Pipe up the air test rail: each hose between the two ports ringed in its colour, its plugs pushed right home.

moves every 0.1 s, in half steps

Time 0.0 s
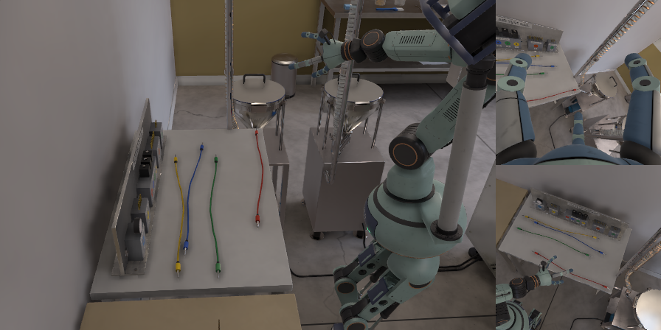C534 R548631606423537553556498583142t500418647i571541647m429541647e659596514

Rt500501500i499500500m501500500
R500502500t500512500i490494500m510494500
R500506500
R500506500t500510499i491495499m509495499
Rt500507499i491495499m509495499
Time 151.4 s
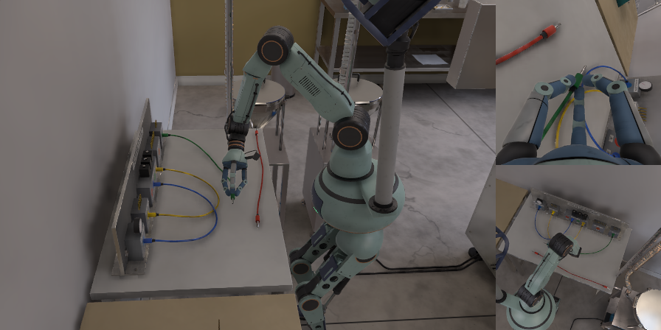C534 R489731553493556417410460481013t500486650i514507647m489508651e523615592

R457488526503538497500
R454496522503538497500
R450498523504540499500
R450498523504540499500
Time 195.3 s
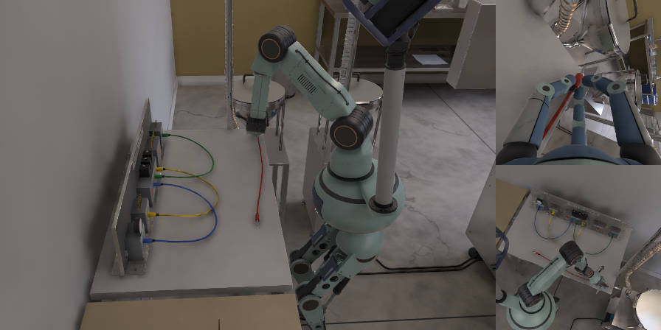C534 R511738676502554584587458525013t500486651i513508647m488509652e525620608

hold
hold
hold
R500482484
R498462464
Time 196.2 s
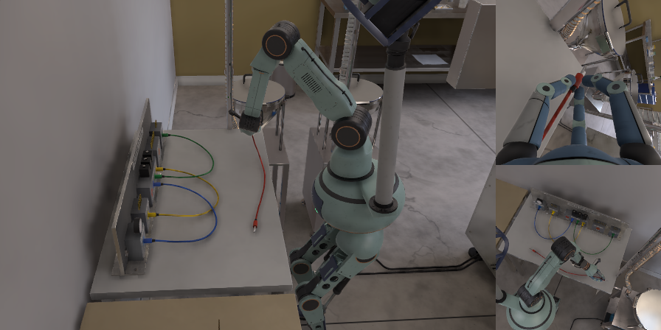C534 R505730665502554584587458525013t500486651i513508647m488509652e526614596

R420496452498484498500
R422498454498472498500
R434498459498466498500
R443498463498464498500
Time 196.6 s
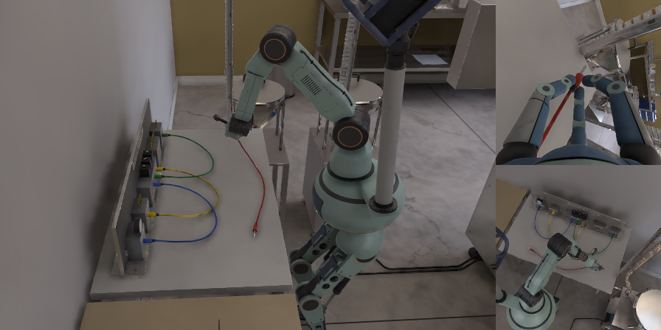C534 R486729653488555582581457541013t500486651i513508647m488509652e524614590

R448498466498462498500
R450498470498460498500
R452500469495462497500
R452500469495462497500
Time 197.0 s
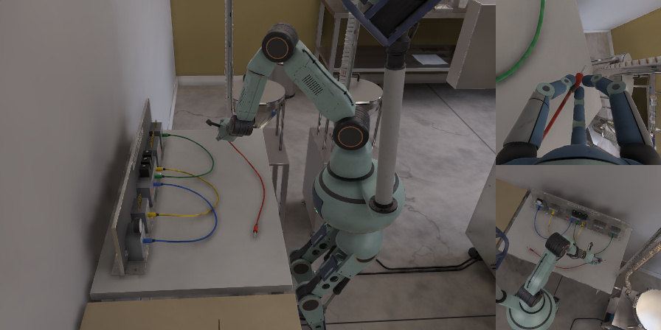C534 R475729646466557575565457563013t500486651i513508647m488509652e526612588

R448498470498462498500
R451498472498462498500
R451498472498462498500
R451498472496462499500
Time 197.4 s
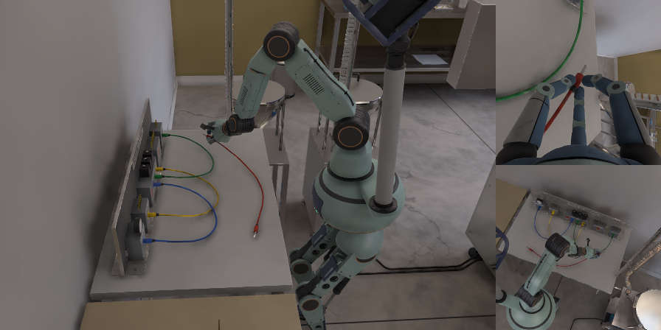C534 R463729639448559562544457579013t500486651i513508647m488509652e527611589

R448498470495462497500
R448498470497462497500
R448498470498462498500
R449498472496462499500
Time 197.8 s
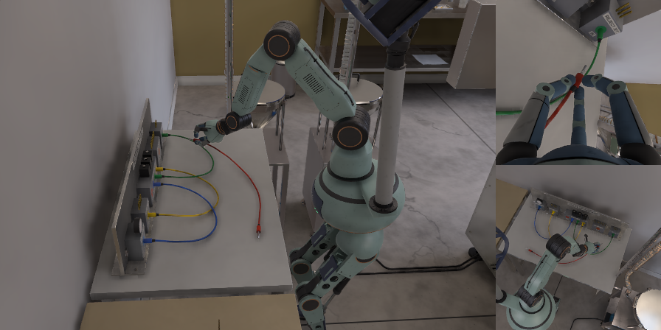C534 R451728632434561544519458589013t500486651i513508647m488509652e527611590

R449498472496462499500
R449500472496460499500
R449502472498460498500
R449506474498462498500
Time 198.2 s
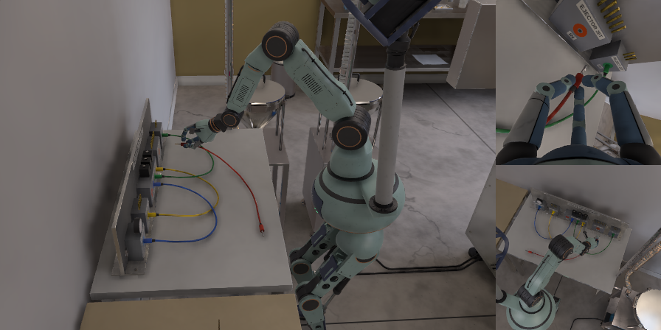C534 R440728625426563522492459591013t500486651i513508647m488509652e526613594

R451512474496464499500
R456520479497466497500
R466518487498472498500
R476512495498480498500
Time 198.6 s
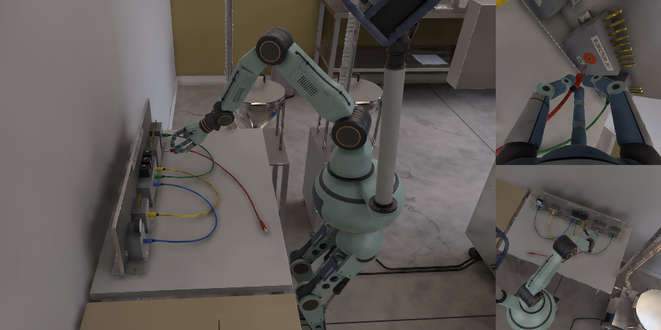C534 R430732620424565503470461587013t500486651i513508647m488509652e522619598

R487506499498488500500
R496504499
hold
hold
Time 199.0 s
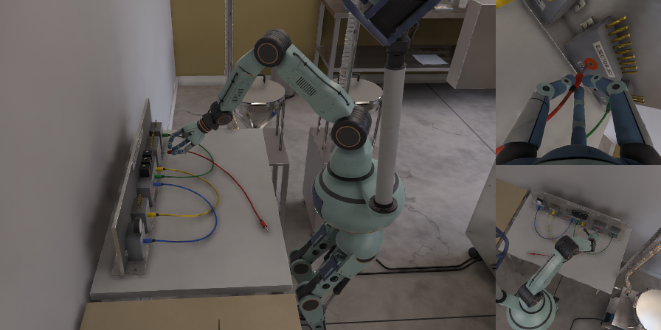C534 R429733620424565498466462586013t500486651i513508647m488509652e521621599

hold
R500500500499502504500
R500500500500506510500
R498502498500508510500
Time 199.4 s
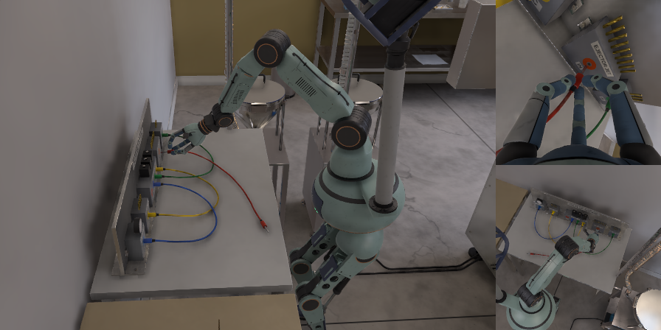C534 R429733620421561500470461587013t500486651i513508647m488509652e520621599

R496502499500506508500
R492500500
R490500500
R489500498
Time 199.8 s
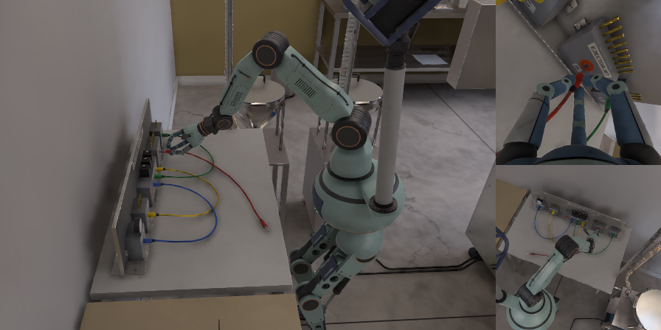C534 R427733620419559502473460587013t500486651i513508647m488509652e519622599

R487500499
R485500499
R485500499
R489500498
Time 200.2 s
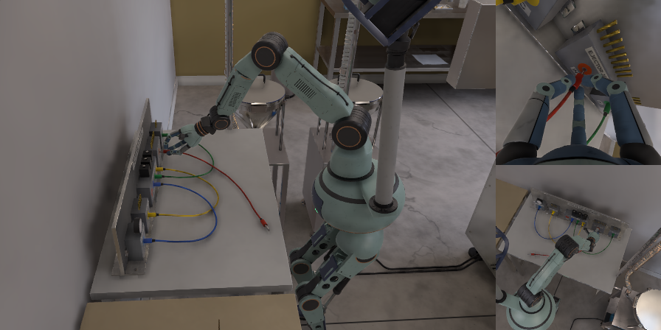C534 R425733620419559502472460587013t500486651i513508647m488509652e518623598

hold
R496500501
hold
hold
hold
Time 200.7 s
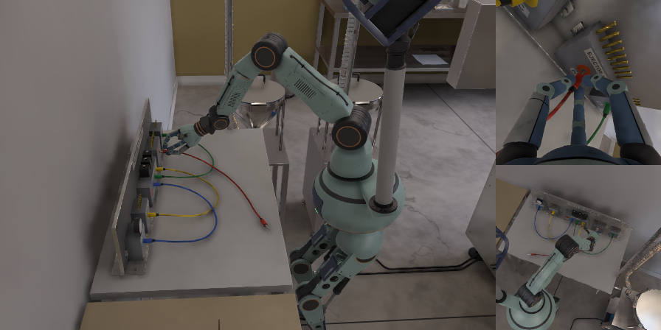C534 R424733620419559502472460587013t500486651i513508647m488508652e518623598

R494500499
R492500500
R490500500
R490500500
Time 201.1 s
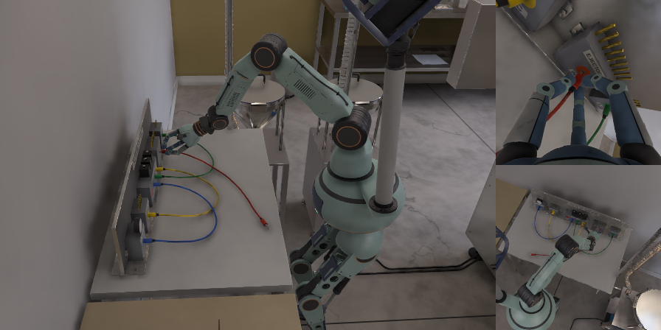C534 R423733620419559502472460587013t500486651i513508647m488508652e518624598

hold
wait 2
Rt500503499m504496498
Rt500499500m501500500
Rt500498500i502501500m498501500
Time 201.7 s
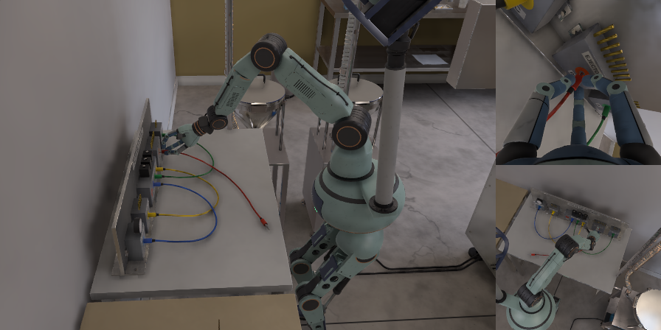C534 R422732619419559502472460587014t500485651i513508647m487509652e518624598

R498502500500500502500t500496499i504502500m496502499
R502504500499498506500t500490498i509505500m489505497
R504504501499498515500t500489496i510506500m489505495
R507506503500496520500t500495497i505503500m494502496
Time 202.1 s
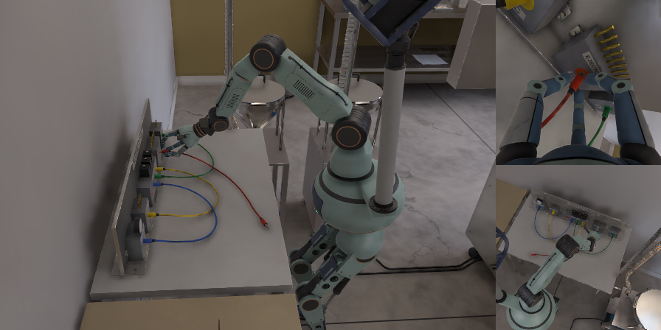C534 R422733619416555501474459587031t500476649i520511646m480512649e517625599

R507510503500494527500t500500498i499500500m500500498
R509512502498492529500t500503499i497498500m502498499
R509512502498492529500m502498500
R509510502500492529500m502499500
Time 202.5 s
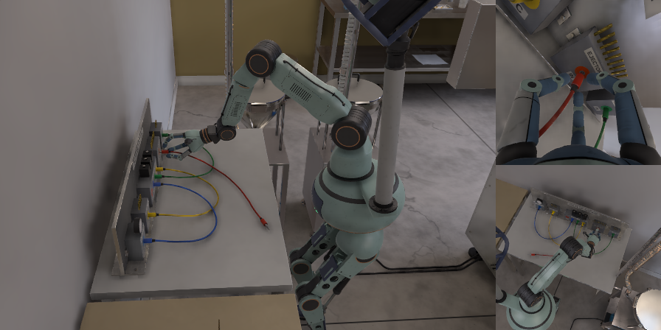C534 R424734620407537496478455586030t500477646i520511646m480512647e514633604

R507510503500494527500t500501500
R505506503500496520500
R504504501501496514500
R502502500500498508500
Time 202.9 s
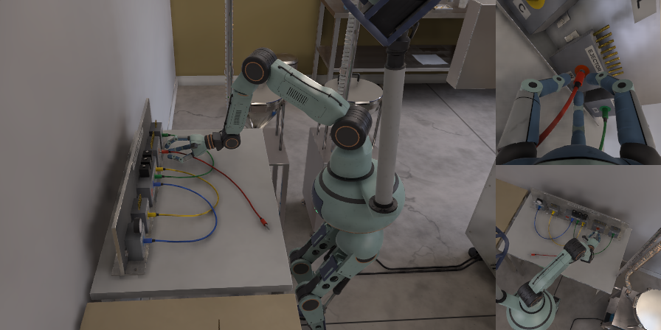C534 R425735620403523493482451585028t500478646i519511646m481511647e511640608

R500502500
hold
hold
hold
Rt500504500i496498500m504497500
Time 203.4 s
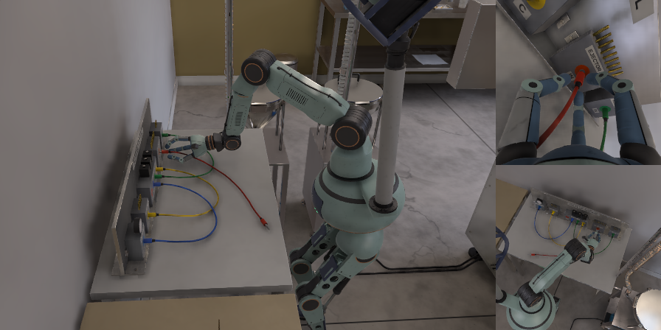C534 R425736620403521492483451585028t500478646i519511646m481511647e511641608

R502500500
Rt500505500i496498500m504497500
Rt500505500i496498500m505497500
Rt500504500i496498500m505497500
